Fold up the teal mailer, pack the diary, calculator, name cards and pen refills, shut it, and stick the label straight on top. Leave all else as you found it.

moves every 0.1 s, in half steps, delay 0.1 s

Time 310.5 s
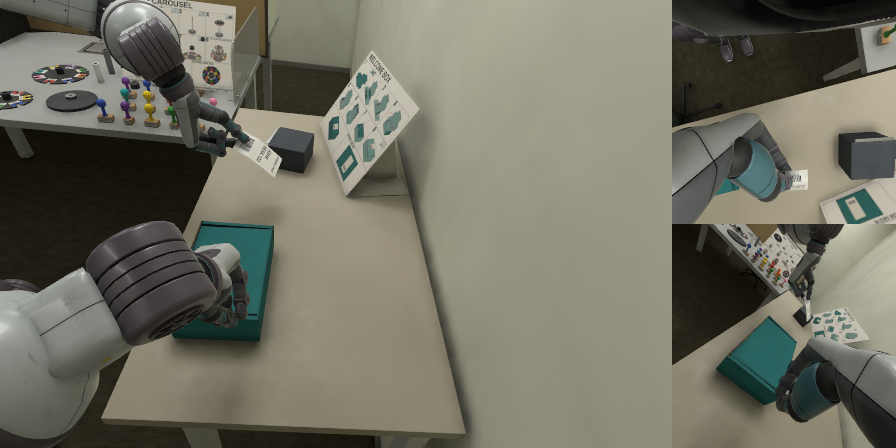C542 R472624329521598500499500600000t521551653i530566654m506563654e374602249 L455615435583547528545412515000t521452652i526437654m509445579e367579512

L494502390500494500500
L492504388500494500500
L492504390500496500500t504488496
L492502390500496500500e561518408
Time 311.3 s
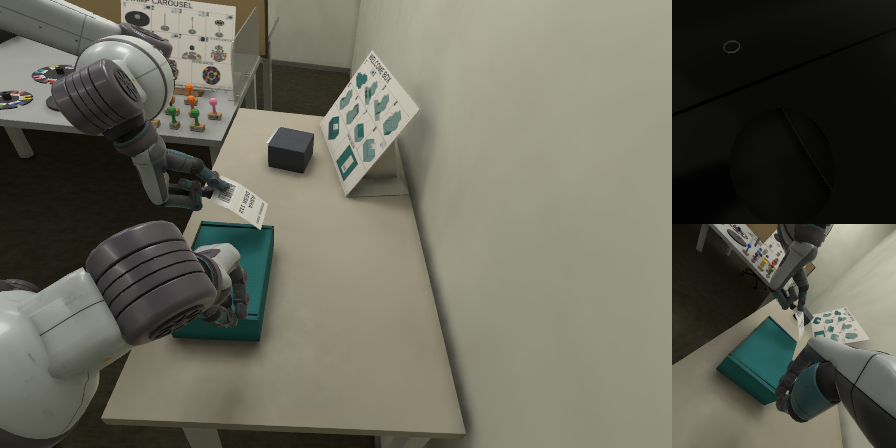C542 R472624329521598500499500600000t521551653i530566654m506563654e374602249 L453616390582547534543412518000t522452652i526438654m509445579e395585476

L492504390e571426409
L492502392498496502500e560434404
L495500414e543448420
L496500456e522472459
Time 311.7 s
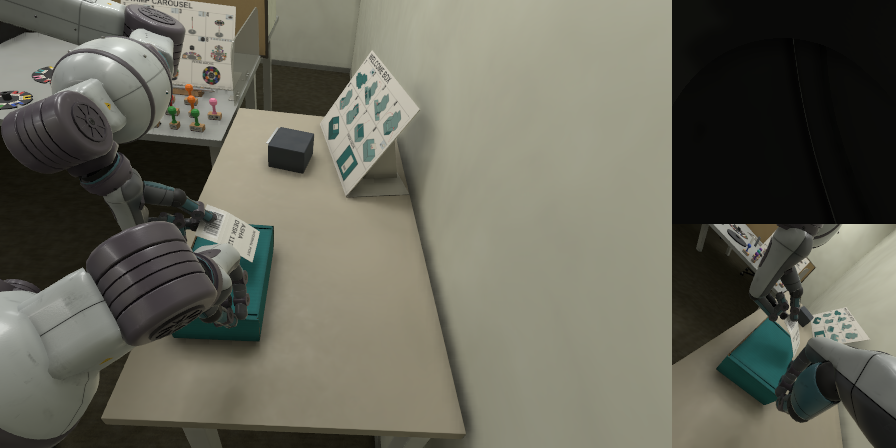C542 R472623329521598500499500600000t521551653i530566654m506563654e374602249 L452616368581546537542411519000t522452652i526438654m509445579e410571458

L500500492498500502500
L500500504
R500498502
hold
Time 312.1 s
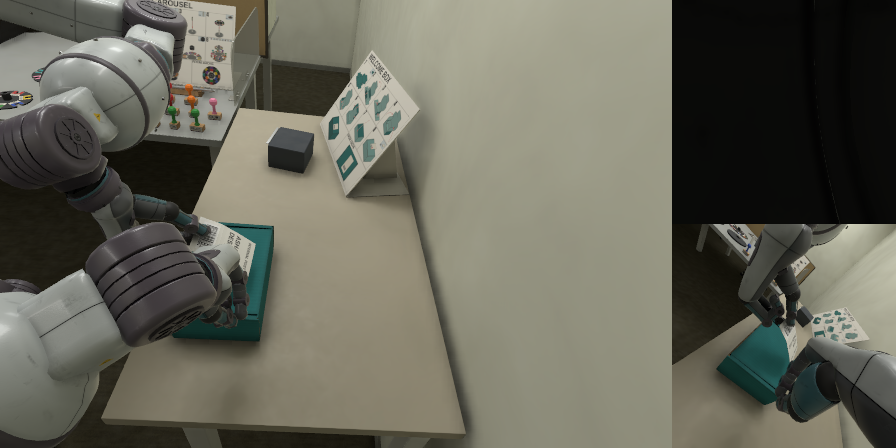C542 R472623329521598500499500600000t521551653i530566654m506563654e374602249 L452616362580547538542412520000t522452652i526438654m509445579e413567452

hold
L500500498
hold
hold
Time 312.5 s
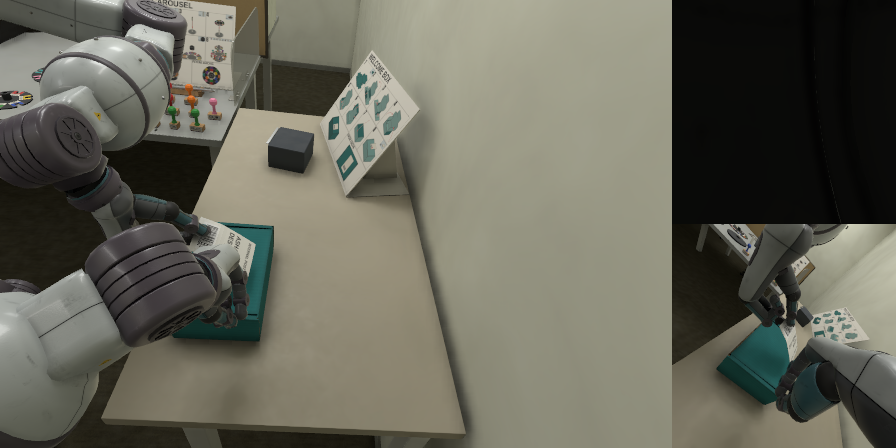C542 R472624329521598500499500600000t521551653i530566654m506563654e374602249 L452616362580547538543412520000t522452652i526438654m509445579e413567453

hold
hold
L504514500496498500500
L506526502490496500500
L508534502488496500500
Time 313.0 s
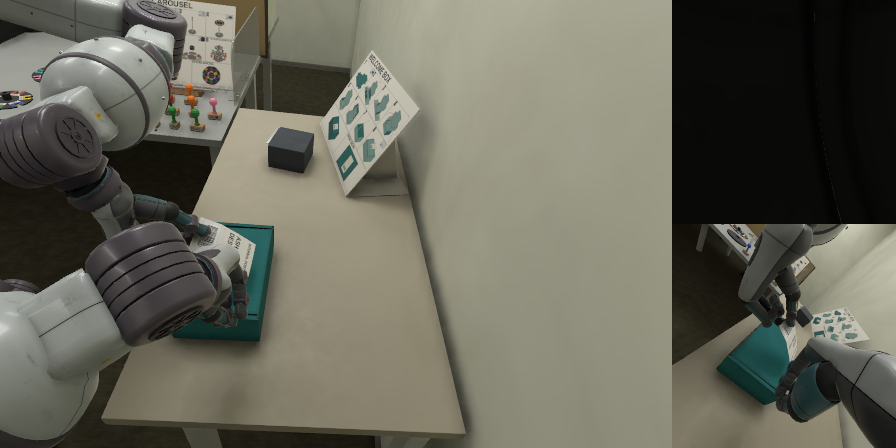C542 R472624329521598500499500600000t521551653i530566654m506563654e374602249 L452617362580547537542412521000t522452652i526438654m509445579e413568453

L506530502488496498500
L504520502
hold
hold
